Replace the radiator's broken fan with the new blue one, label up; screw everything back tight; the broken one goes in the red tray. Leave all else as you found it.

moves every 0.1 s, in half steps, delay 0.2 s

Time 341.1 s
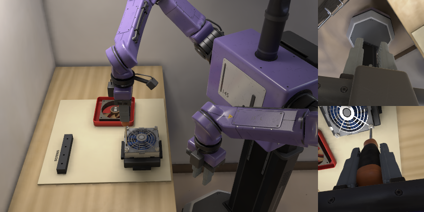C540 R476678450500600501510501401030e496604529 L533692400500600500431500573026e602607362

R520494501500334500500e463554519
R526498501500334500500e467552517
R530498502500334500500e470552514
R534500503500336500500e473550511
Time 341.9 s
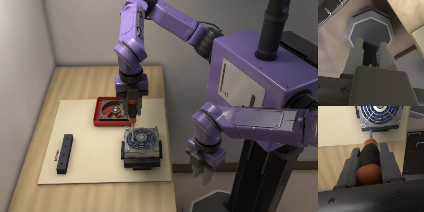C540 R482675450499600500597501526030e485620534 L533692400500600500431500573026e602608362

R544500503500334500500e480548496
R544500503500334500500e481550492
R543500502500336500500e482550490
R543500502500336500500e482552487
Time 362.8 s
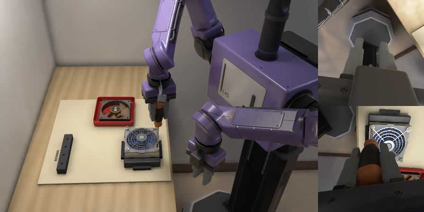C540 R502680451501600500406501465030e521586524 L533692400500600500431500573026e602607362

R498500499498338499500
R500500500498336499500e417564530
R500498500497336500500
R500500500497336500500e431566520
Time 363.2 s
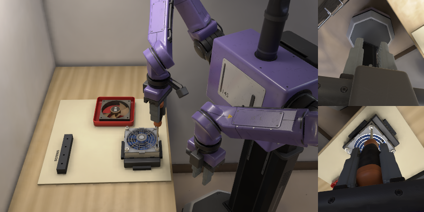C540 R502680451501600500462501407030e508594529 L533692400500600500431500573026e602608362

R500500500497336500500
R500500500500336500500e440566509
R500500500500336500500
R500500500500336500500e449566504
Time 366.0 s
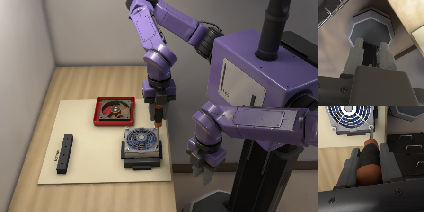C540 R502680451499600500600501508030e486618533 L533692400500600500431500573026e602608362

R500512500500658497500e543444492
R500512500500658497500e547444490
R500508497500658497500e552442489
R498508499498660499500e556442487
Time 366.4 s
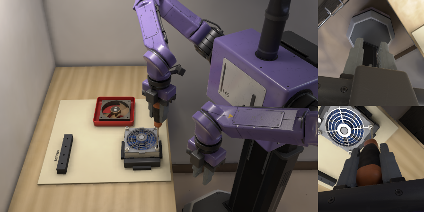C540 R502681451500600501574501433030e492609532 L533692400500600500431500573026e602607362

R498508499500660500500e561442484
R500508500500660500500e568442479
R500508500500652500500e570446476
R499508502500614500500
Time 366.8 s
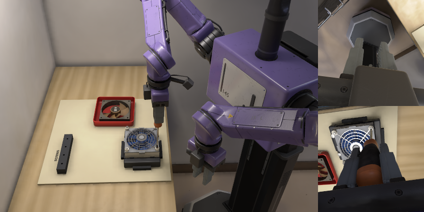C540 R502681451500600500501500400030e501600531 L533692400500600500431500573026e602607362

hold
R499508502501532498500
hold
hold
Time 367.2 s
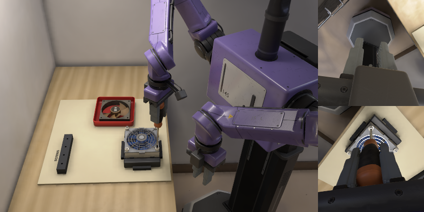C540 R502681451500600499440499420030e510593528 L533692400500600500431500573026e602608362

hold
R499500502
R499492502501494498500
R499492502501456498500
R499492502501410498500e453532518
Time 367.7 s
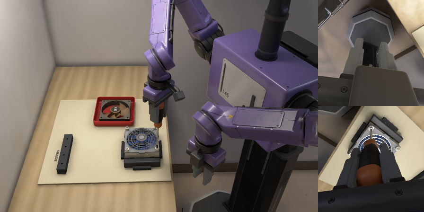C540 R502681451500600499437500423030e510592528 L533692400500600500431500573026e602608362

R500494500498372499500e435548524
R500496500498354499500
R497498500498348499500e434560520
R499500502497346500500
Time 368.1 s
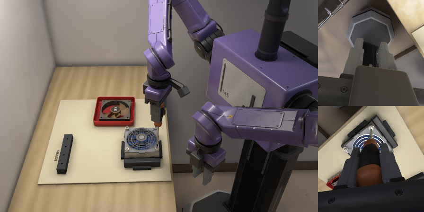C540 R502680451501600500467501406030e505596530 L533692400500600500431500573026e602608362

R500500500499344502500e442564513
R500502500499352502500
R500508500500390500500
R500514500500444500500
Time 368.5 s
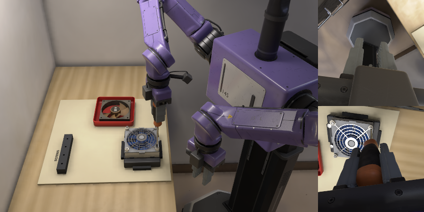C540 R502680451501600500545500411030e496605533 L533692400500600500431500573026e602608362

R500514500500520500500e498500496
R500510500500584500500e519474496
R501508498500630500500e536456494
R500508497500652500500e550444490
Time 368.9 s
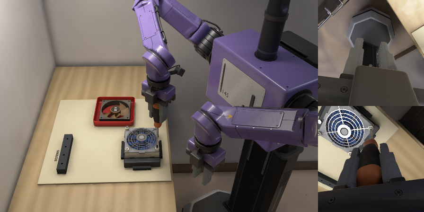C540 R502681451501600501579500438030e492610532 L533692400500600500431500573026e602608362

R498508499500660500500e558440487
R498508499500662500500e564438483
R500508500500664500500e571438479
R500508500500656500500e572442474
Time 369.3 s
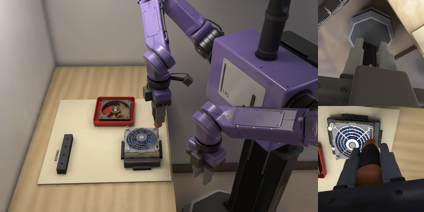C540 R502681451501600500521500402030e498602531 L533692400500600500431500573026e602608362

R499508502500618500500e555458478
hold
R499508502501532498500
hold
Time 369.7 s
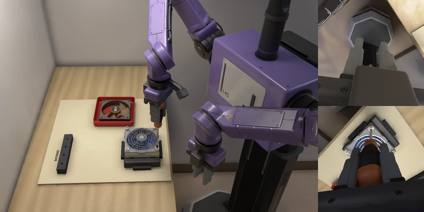C540 R502681451500600499444500417030e508593528 L533692400500600500431500573026e602607362

hold
hold
R499500502
R499492502501494498500
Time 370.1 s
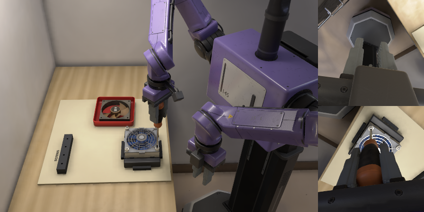C540 R502681451500600499434500425030e510592528 L533692400500600500431500573026e602607362

R499492502501456498500
R502492501500410500500e457532516
R502494501500372500500e439548522
R502498501499354502500
R499498502500348500500e435560518
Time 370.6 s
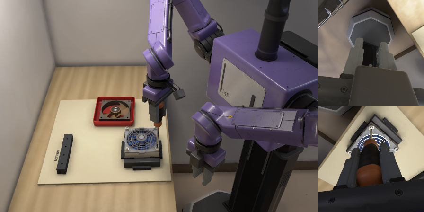C540 R502680451501600500447501415030e508594529 L533692400500600500431500573026e602607362

R498500499498346499500
R498500499498344499500e440564512
R498502499498352499500
R499508502499390502500
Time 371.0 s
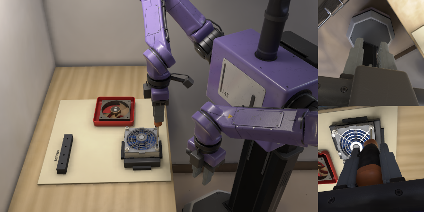C540 R502680451501600500523500403030e498602532 L533692400500600500431500573026e602608362

R500514500500442500500
R502514501500518500500e500500497
R503512500500582500500e518476494
R503512500500628500500e536458491
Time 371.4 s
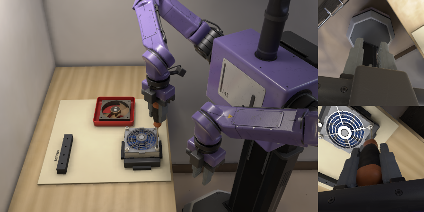C540 R502680451501600500577500436030e492610533 L533692400500600500431500573026e602607362

R500512500501650498500e547446488
R500512500501658498500e555442484
R500512500500660497500e561442481
R500512500501662498500e566442477
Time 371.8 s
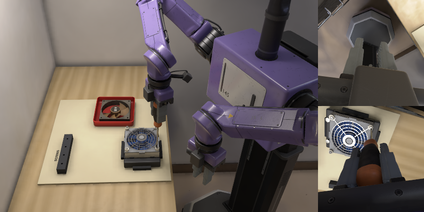C540 R502680451500600500538500408030e496604532 L533692400500600500431500573026e602607362

R500512500500654497500e569446474
R499512502500616497500e552462479
R499512502500572497500
hold
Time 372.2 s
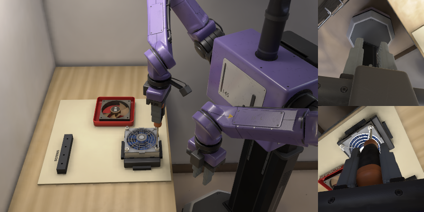C540 R502680451499600499458499409030e506595529 L533692400500600500431500573026e602608362

hold
hold
hold
R499500502
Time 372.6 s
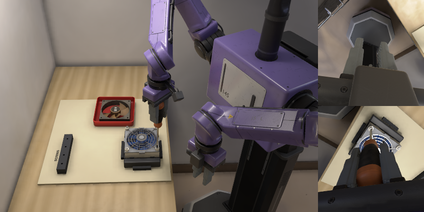C540 R502681451500600499433499425030e510593528 L533692400500600500431500573026e602608362

R499492502503494500500
R499492502503456500500
R499492502503410500500e456532515
R500494500500372500500e435548521
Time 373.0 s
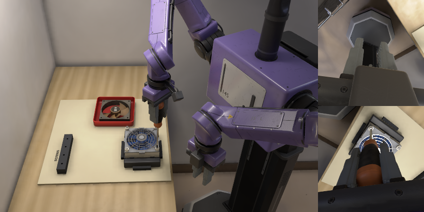C540 R502681451500600499434500425030e510593528 L533692400500600500431500573026e602608362

R500498500498354499500
R500498500498348499500e434560520
R500500500498346499500
R500500500500344500500e443564512
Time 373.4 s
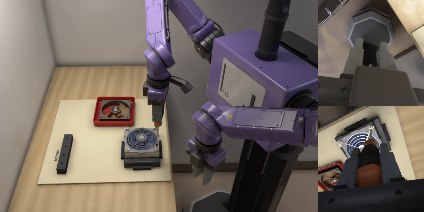C540 R502680451501600500491500400030e502598531 L533692400500600500431500573026e602607362

R500500500500352500500
R500508500500390500500
R500514500500442500500
R500516500500520500500e498500499
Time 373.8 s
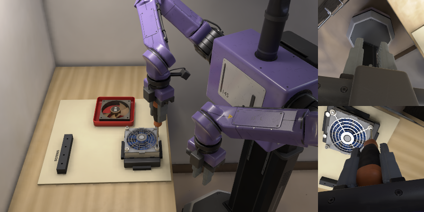C540 R502680451501600501566500425030e493607533 L533692400500600500431500573026e602608362

R500510500500584500500e519474496
R500508500499630502500e535456496
R498508499500652500500e549444492
R498508499500660500500e557440488
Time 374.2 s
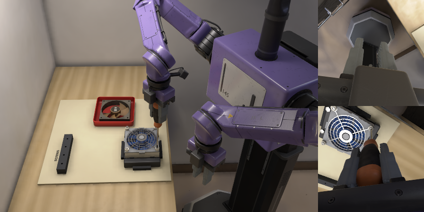C540 R502681451501600501561500421030e492609532 L533691400500600500431500573026e602608362

R498506499500662500500e565438482
R500506500502664501500
R500506500502658501500e572440474
R499506502503620500500
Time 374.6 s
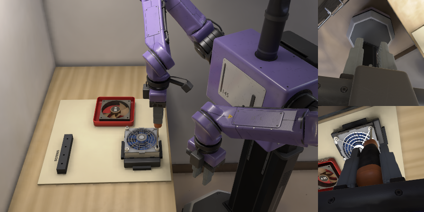C540 R502681451501600500485500401030e500601531 L533692400500600500431500573026e602608362

hold
R499506502501536498500
hold
hold
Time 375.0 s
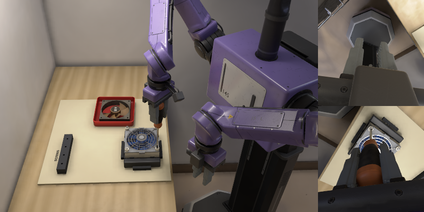C540 R502681451500600499434500425030e509593528 L533692400500600500431500573026e602607362

hold
R499502502501498498500
R499500502501490498500
R500494503
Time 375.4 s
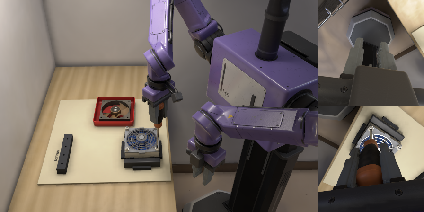C540 R502681451500600499431499427030e509593528 L533692400500600500431500573026e602607362

R500488503500484500500
R500480503500448500500e480516514
R500474503500404500500e458532522
R497470503500366500500e441548529
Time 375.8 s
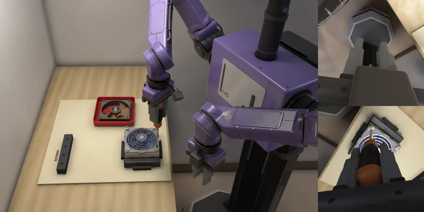C540 R502680451501600499436500423030e509593528 L533692400500600500431500573026e602607362

R492472506500346500500e436558529
R485480511500340500500e437564531
R480488517500338500500e439568532
R473494522500336500500e442572535
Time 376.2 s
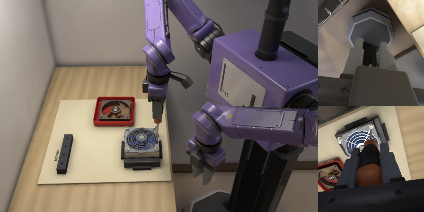C540 R501676452501600500497500400030e502599532 L533692400500600500431500573026e602607362

R468498528500336500500e446574539
R460500535500336500500e452576541
R456502539500336500500e460576544
R454500542500336500500e467574545
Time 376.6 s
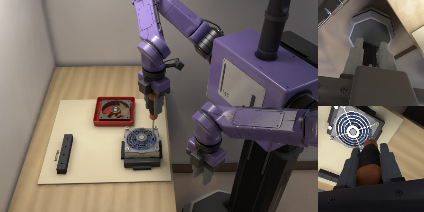C540 R498675455501600500574500433030e493609537 L533692400500600500431500573026e602608362

R451500542499336502500e473574545
R450500544499336502500e478572544
R448500545500336500500e484570544
R448500545500336500500e488566539
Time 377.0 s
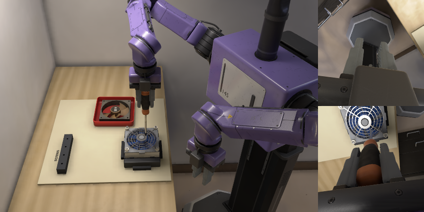C540 R490675461500600500599500513030e487621544 L533692400500600500431500573026e602608362

R450500544500336500500e492562538
R454500542499336502500e496556533
R455500541499336502500e498552530
R459500536499336502500e498552524
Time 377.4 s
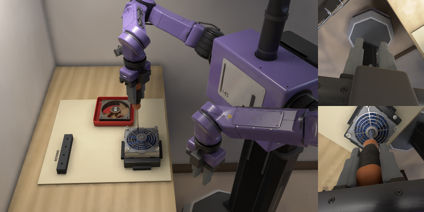C540 R483675468500600500554500584030e485632550 L533692400500600500431500573026e602607362

R464500533500336500500e497548519
R471500525500336500500e497544513
R478500520500336500500e497542510
R486500514499336502500e496540505
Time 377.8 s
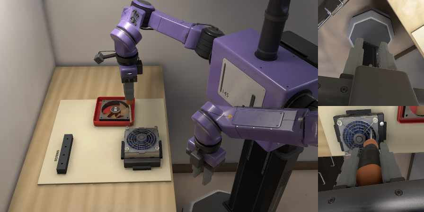C540 R476675474500600500471500596030e484640555 L533692400500600500431500573026e602608362

R491500508499344502500e494538498
R496500505499384502500
R499500502500430500500
hold
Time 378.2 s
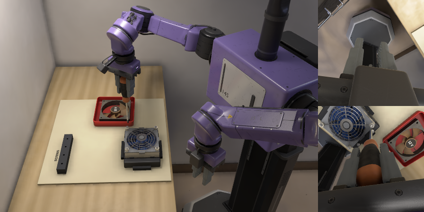C540 R474675476500600499409500542030e484646555 L533692400500600500431500573026e602608362

hold
hold
hold
R500508500499472502500
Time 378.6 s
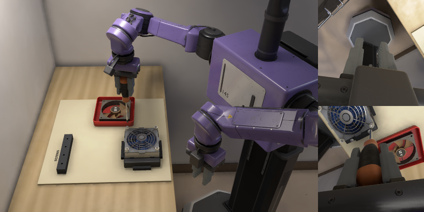C540 R474675476500600499402500522030e483648555 L533692400500600500431500573026e602608362

R498516499496444502500
R498522499496420502500
R498522499497414500500
R500524500500436500500
R501522498500468500500
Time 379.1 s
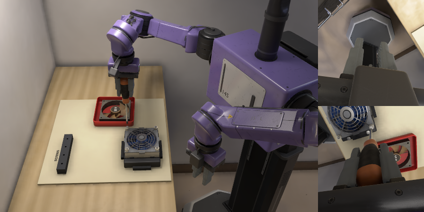C540 R474677476500600498400500501030e483650555 L533692400500600500431500573026e602608362

R501518498500532500500e500508503
R500510500500590500500e503492503
R500508500500634500500e505482510
R500506500500656500500e505474510
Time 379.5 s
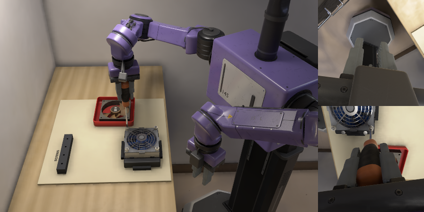C540 R474680476500600498403500477030e483653555 L533692400500600500431500573026e602608362

R500504500500662500500
R500504500500666500500
R500506500500666500500
R499506502498666499500e508466506
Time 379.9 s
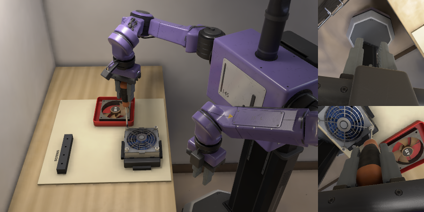C540 R474680476498600498412499547030e484650556 L533692400500600500431500573026e602607362

R499506502498666499500
R499504502498666499500
R498506499500666497500e506468500
R498506499501666498500
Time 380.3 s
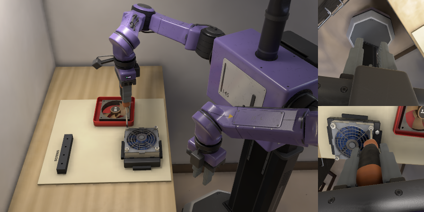C540 R474680476497600500478500598030e485644557 L533692400500600500431500573026e602608362

R500506500500666500500e506472500
R500506500500666500500
R500506500500668500500e507474501
R500506500500668500500
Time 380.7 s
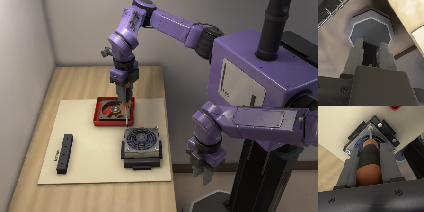C540 R474681476499600502560499580030e486639557 L533692400500600500431500573026e602607362

R500506500500666500500
R500506500500666500500e510474503
R500506500500666500500
R498506499500666500500
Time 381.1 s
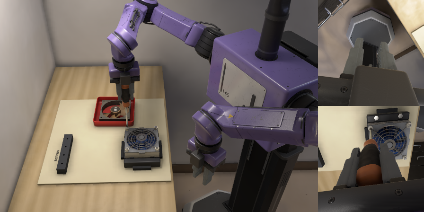C540 R474681476500600502600500506030e487634557 L533692400500600500431500573026e602607362

R498506499500666500500e513472503
R498506499500666500500
R498506499500666500500
R498506499500668500500e515470504
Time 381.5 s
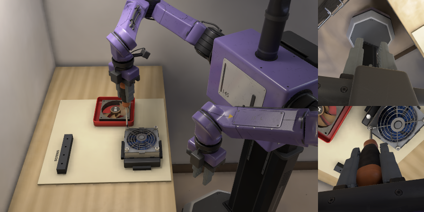C540 R474681476502600501570500428030e489629557 L533692400500600500431500573026e602608362

R498506499500668500500
R498506499500666500500
R498506499500666500500e520464501
R500504500500658500500e528452498
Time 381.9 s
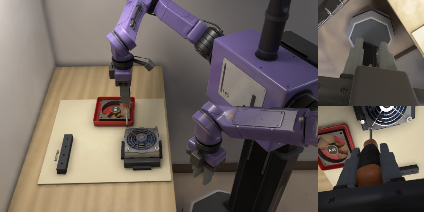C540 R474681476502600500490500400030e491625558 L533691400500600500431500573026e602607362

R500498500500618500500
R500492500498564499500
R500490500498484499500
R500490500498416499500
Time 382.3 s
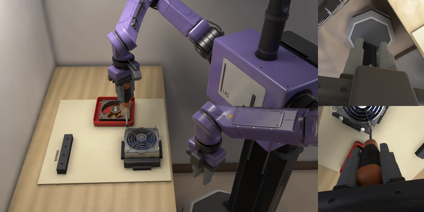C540 R474681476500600499421499439030e495618557 L533692400500600500431500573026e602607362

R500494500500368500500e482530503
R500498503500346500500
R499500502500338500500e476542501
R499500502500336500500
